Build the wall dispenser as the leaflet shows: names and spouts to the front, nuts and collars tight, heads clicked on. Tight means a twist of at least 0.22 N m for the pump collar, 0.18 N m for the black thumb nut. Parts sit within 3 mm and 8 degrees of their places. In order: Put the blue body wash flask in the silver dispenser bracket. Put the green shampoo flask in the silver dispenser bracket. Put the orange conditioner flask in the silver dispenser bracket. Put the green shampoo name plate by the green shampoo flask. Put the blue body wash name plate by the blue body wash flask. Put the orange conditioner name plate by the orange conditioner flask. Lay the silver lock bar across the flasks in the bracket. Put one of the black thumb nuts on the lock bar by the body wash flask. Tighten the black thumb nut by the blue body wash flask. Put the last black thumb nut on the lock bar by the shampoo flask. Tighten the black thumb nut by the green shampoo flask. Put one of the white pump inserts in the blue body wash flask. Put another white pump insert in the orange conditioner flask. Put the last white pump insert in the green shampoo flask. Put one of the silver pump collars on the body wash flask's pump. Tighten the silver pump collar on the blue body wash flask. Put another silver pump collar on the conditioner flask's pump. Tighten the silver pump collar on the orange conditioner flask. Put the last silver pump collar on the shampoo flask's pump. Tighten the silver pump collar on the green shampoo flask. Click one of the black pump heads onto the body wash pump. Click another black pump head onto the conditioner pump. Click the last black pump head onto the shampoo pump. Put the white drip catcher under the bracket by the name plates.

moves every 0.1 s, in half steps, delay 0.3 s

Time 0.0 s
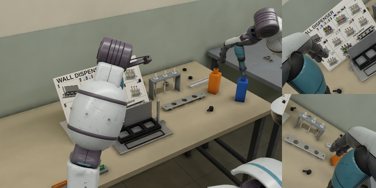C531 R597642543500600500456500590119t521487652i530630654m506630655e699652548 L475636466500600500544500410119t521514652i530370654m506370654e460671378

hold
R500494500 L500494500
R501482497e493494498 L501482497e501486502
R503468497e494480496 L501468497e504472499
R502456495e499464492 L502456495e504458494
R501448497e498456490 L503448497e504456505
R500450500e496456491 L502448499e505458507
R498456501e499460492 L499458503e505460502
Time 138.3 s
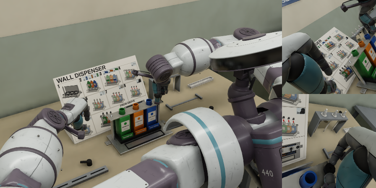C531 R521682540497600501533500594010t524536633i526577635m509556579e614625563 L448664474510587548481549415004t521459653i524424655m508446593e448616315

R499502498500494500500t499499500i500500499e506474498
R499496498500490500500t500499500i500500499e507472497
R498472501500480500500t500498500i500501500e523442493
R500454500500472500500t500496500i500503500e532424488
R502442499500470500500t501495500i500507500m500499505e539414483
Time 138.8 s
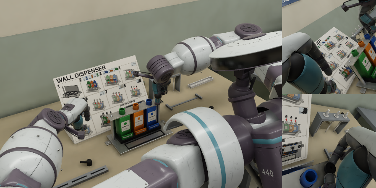C531 R520682540497600501527500596012t523535633i526579635m509556578e615618562 L448664474510587548481549415004t521459653i524424655m508446593e449616315

R502454499500474500500t501497500i499506500m500499507e534428483
R501474502500484500500m500500507
R501492502m500500507
Rm500500506
Rm500499506
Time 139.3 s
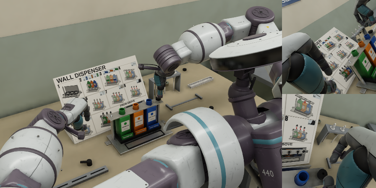C531 R520670540497600501505499600019t524530633i525585635m509555585e622600559 L448664474510587549481550415004t521459653i524424655m508446593e448615315

Ri500501501
Rt501497505i499507508
Rt500483517i496521517
Rt502467519i497535516
Rt499465513i498530509
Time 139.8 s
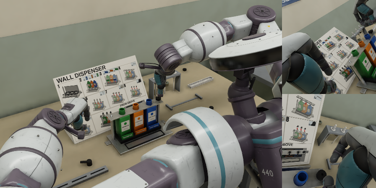C531 R521670540497600501505499600021t524530634i525588638m508555592e623601559 L448664474510587548481550415004t521459653i524424655m508446593e448615315

Rt498473502i500521500
Rt496487499
hold
Rt499498500
R498500501500490500500t500506501i500498501
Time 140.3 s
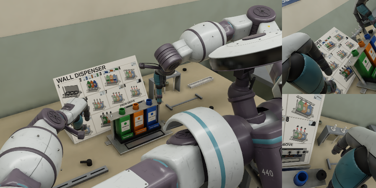C531 R520671540497600501505499600083t523488652i521629653m508555593e623601559 L448664474510587548481549415004t521459653i524424655m508446593e448615315

R494500502499460498500t500510501i500495502
R493500505499434498500t500512501i500492502e570512503
R496500506500422500500t500511500i500490501e586518501
R499500503498418501500i500490500
R498500501498418501500i500493499
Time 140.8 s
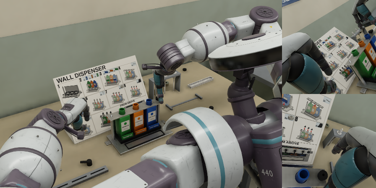C531 R519671541499600500479500598074t521495653i521623655m508555593e630602559 L448664474511587548482550415004t521459653i524424655m508446593e448616315

R499502503498420501500t500501498i500493499e582534497
R499502503498420501500t500505500i500492500
R498500501498420501500t500508500i500490500
R498500501498422501500t500510500i500489500e540530498
R498500501499426503500t500511500i500489500
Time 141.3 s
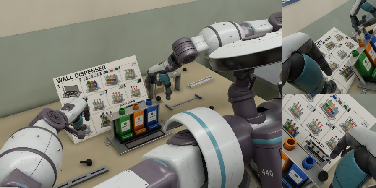C531 R519671541501600499417501556057t522504653i522609655m508555593e650610559 L448664474510587548481550415004t521459653i524424655m508446593e449616315

R498500501498430501500t500511500i500489500
R498500501496430501500t500511500i501490500
R497500499496426501500t500510500i501489500e485540510
R499502498498424501500t500509500i501494500
R500504500497436499500t500509500i500495500
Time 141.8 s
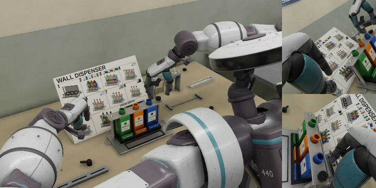C531 R518670541500600501400500492033t521520653i522592655m509555593e655618560 L448664474510587548481550415004t521459653i524424655m508446593e449616315

R498510501497456499500t500499500
R497516499497470499500t500504499i501491498m500500498
R499516498499476498500t500501500i500498500m500500501e482516505
R500518500499476498500t500504500m500500501e478514504
R500516500500476500500t500503501e480514503
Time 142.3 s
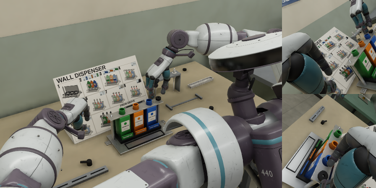C531 R518673540500600500418500443018t521529653i523580654m509555592e648628562 L448664474510587548481549415004t521459653i524424655m508446593e449616315

R500514500500482500500t500503499i500496499m500500499
R500504500t501510498i502489498m500500496
Rt500501500i500501500m500500501
Rm500500502
Ri499506501m500500502
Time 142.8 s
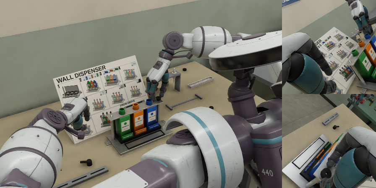C531 R518676541500600500427500432011t522534652i524578654m509554591e644631563 L448664474510587548481549415004t521459653i524424655m508446593e448615315

R498502501500502500500t500503500i500497500
R496502501497506499500t500507498i501490498m500500496
R498502501497524499500t501511497i502487497
R498502501500554500500m500500496e538474492
R502500499502574499500t501511498m500500496
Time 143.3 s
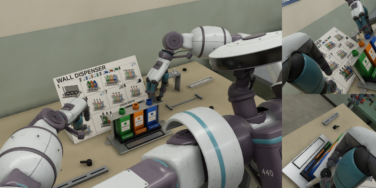C531 R517676541500600500426500433011t522535653i523578654m509554592e644631563 L448664474510587548481549415004t521459653i524424655m508446593e448615315

R503500497503576501500t502511498i501493498m500500496e548450486
R501500497503572501500m500500496
R501502497501570502500t505510498m500500496
R501502497501572502500m500500496
R501500497503572503500
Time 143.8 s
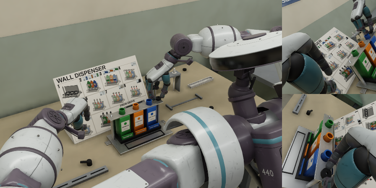C531 R518676541501600499400501493009t518535653i524575654m509555585e653620560 L448664474510587548481550415004t521459653i524424655m508446593e448615315

R501500497503572503500m500500497
R502500495503576501500
R502500495502580499500t506510498m500501498
R500500496502586499500e426472507
R500500496502596499500e401466505
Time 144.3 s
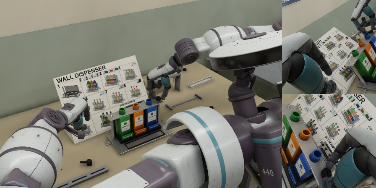C531 R519676541500600499414501551009t519537652i524576654m509555580e651614560 L448664474510587548481549415004t521459653i524424655m508446593e448615315

R500500494502604499500e383462502
R498500494504606499500
R495500493503604497500e371432481
R495500493502602495500e371394459
R494500496502604493500e378392448
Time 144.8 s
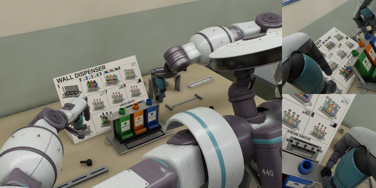C531 R520676541498600498486502599009t521537652i524577654m509556579e628608561 L448664474510587548481549415004t521459653i524424655m508446593e448615315

R495500498502604493500e389408444
R496500500502586495500e416438455
R496500500501546497500
hold
Rt504506498
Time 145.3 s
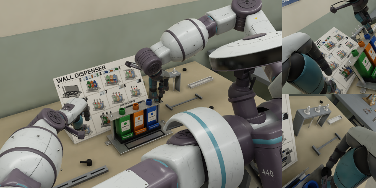C531 R519676540500600500573501569008t521538652i523578654m509556579e601585549 L448664474510587548481549415004t521459653i524424655m508446593e448615315

hold
R498500501500500500500
hold
hold
hold
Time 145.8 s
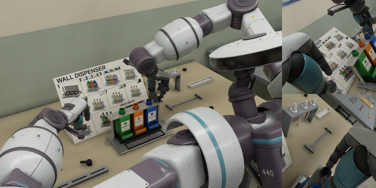C531 R520676540500600499574501567008t522538652i524578654m509556579e599584549 L448664474510587548481550415004t521459653i524424655m508446593e448615315

R496500501500498500500t502504499i501493498
R496500501500496500500t500501500i500498500
R496500501500492500500t500499500i500501500
R496500501500484500500
R499502503500452500500
R501502502500418500500e559492510
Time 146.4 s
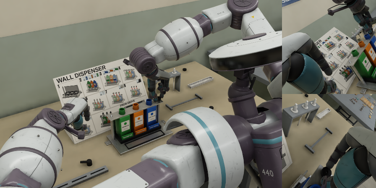C531 R519676540500600499573500569010t521537652i523579655m509556579e600584549 L448664474510587548481550415004t521459653i524424655m508446593e448615315

R503500501500400500500
R503498501499396503500e602502515
R503500501499396503500
R501500502499396503500e623524515
R499500503499398503500
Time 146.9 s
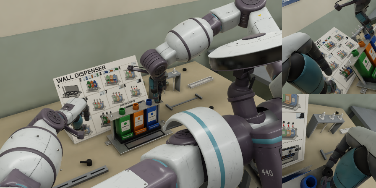C531 R519676541502600500518500598011t522536652i523580655m509556579e615583552 L448664474511587549481550415004t521459653i524424655m508446593e448615315

R501500502497400503500e617544509
R501500502497410503500
R499500503497420503500e576520497
R497500503497426503500e555510494
R496500501496432501500
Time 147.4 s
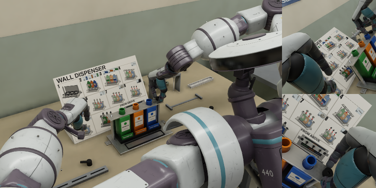C531 R519676540502600500431501572011t522536652i523580654m509556579e644592555 L448664474510587549481550415004t521459653i524424655m508446593e448616315

R498500501496436501500
R499500503496438501500t499502499
R497500503496440501500e517576521
R497500503496438501500t498503499e508598527
R497502503496436501500
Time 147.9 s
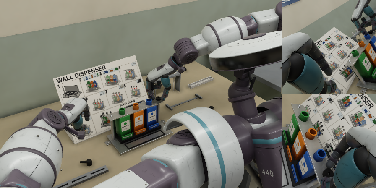C531 R518676540501600500401501516012t523535652i523579654m509556579e653597555 L448664474510587548481550415004t521459653i524424655m508446593e448615315

R496500501496434501500t498504499
R496498500496428500500
R496498500497422499500t498505499e445554519
R496500500497442499500
R496500500497474499500
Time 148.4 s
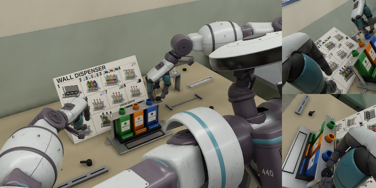C531 R518676541500600500412500452012t522535652i523579654m509556579e650618561 L448664474510587548481549415004t521459653i524424655m508446593e448615315

Rt500505499
hold
Rt500500501i500501500m500499507
R497502499500502500500t500497501i500498500m500499514
R497502497500508500500i500497500
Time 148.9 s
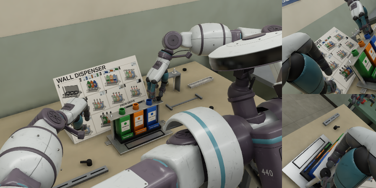C531 R517675541500600500428500431011t521536652i523579654m509556579e644622562 L448664474510587548481549415004t521459653i524424655m508446593e448615315

R499502498500530500500e521480494
R502502499500558500500i500497500
R504502499500572500500t501500500i500497500e547444482
R504502499500570500500i500497500
R501500497503566501500t501501500i500501500
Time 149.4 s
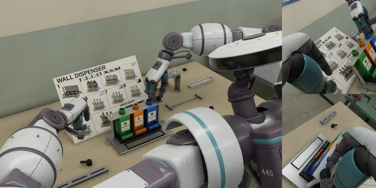C531 R517676541501600500418500443013t520532653i524577654m509555593e648618561 L448664474511587548481549415004t521459653i524424655m508446593e448615315

R500502500503564501500t501506499i501497499m500500499e514440482
R503500501503562501500t501510498i501493498m500499496
R503498501503562501500t501513498i501489497e500484496
R503498501503564501500t502511498m500500496e497528510
R503498501503568501500i502488497m500500496e484558519
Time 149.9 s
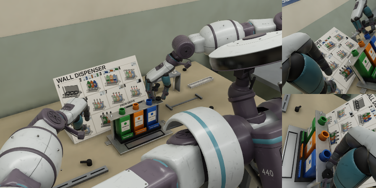C531 R518676541501600499400501502012t521533653i524575654m509555592e653602557 L448664474511587548481550415004t521459653i524424655m508446593e448616315

R503498501503578501500t503510498m500500496e466566524
R503498501503588501500i502488496m500500496
R504498499503596501500m500500496
R503496497504602499500e391470505
R502498495503602497500m500500496e382452498
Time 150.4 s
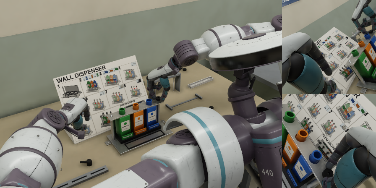C531 R518677541500600498421501562009t520535653i524575655m509554586e646613561 L448664474510587548481549415004t521459653i524424655m508446593e448615315

R502498495502602495500e375440487
R502498493502602495500e374402467
R500498494502602495500t502508498m500501498e379400456
R500496494502604495500e387414451
R500498494502602493500e398420447
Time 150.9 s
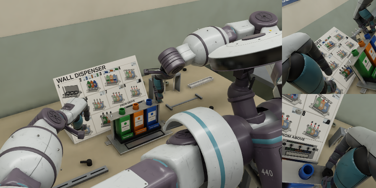C531 R519677541498600498512502599008t521537653i524577655m509554580e618599558 L448664474510587548481549415004t521459653i524424655m508446593e448615315

R500498494500570496500e430440456
R498496494500530496500
hold
hold
R499500498500500500500
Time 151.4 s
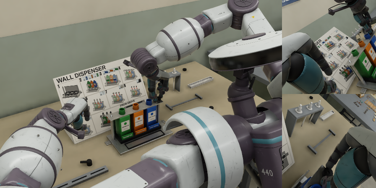C531 R519676541499600500573500568009t521537653i524577655m509555578e599583548 L448664474511587548481549415004t521459653i524424655m508446593e448615315

hold
hold
R499498498
R500500500
hold
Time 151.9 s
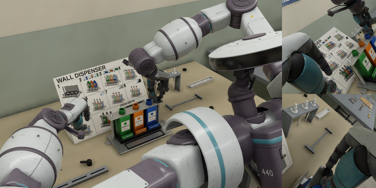C531 R519676541500600500574500567009t521536653i524576655m509555578e598583548 L448664474510587548481549415004t521459653i524424655m508446593e448615315

hold
hold
hold
R500500500
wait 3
R499498496500498500500t500505499i501491498
R497496493500494500500t500501500i500498500
R497496493500492500500t500499500i500500499
R498498494500486500500i500500499
R499500496498452501500t500498500
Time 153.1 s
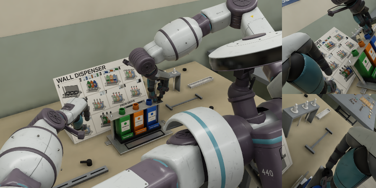C531 R519676541500600500573500568010t521536653i523577655m509555578e599583548 L448664474510587548481549415004t521459653i524424655m508446593e448615315

R502500499498416501500t500498500i500499500e561492509
R504500500499400503500t500498500
R502500499499396503500t500499500i501498499e605528529
R500500500499396503500t500501500i501497499e618552534
R499500503499396503500t500501500
